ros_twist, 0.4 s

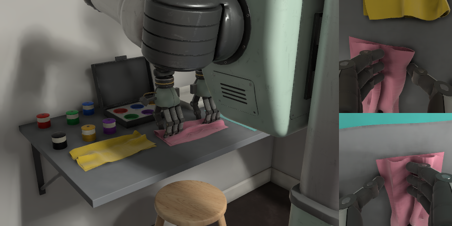R 499 -223 19, -3 0 -100, -100 1 3, 37, tips 0 -28 145, 23 26 147, 0 26 147, -23 26 147. L 502 -58 19, -3 0 -100, 100 -1 -3, 37, tips 0 28 145, 23 -27 147, 0 -27 147, -23 -26 146. Base. Camera -349 582 479, 74 -57 -35, -61 -79 -1

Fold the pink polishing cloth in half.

right_twist: {linear: {x: 0.000, y: 0.000, z: -0.001}, angular: {x: 0.00, y: 0.06, z: 0.00}}
right_gripper: {position: 0.037}
right_thumb: {thumb_x: 0.000, thumb_y: 0.000, thumb_z: 0.000}
right_index: {index_x: 0.000, index_y: -0.001, index_z: -0.001}
right_middle: {middle_x: 0.000, middle_y: -0.003, middle_z: 0.001}
right_ring: {ring_x: 0.000, ring_y: 0.000, ring_z: 0.000}
left_twist: {linear: {x: 0.001, y: 0.000, z: -0.002}, angular: {x: 0.00, y: 0.06, z: 0.00}}
left_gripper: {position: 0.036}
left_thumb: {thumb_x: 0.000, thumb_y: 0.000, thumb_z: 0.000}
left_index: {index_x: 0.000, index_y: 0.007, index_z: 0.000}
left_middle: {middle_x: 0.000, middle_y: 0.004, middle_z: 0.000}
left_ring: {ring_x: 0.000, ring_y: 0.002, ring_z: 0.000}
cmd_vel: {linear: {x: 0.000, y: 0.000}, angular: {z: 0.000}}
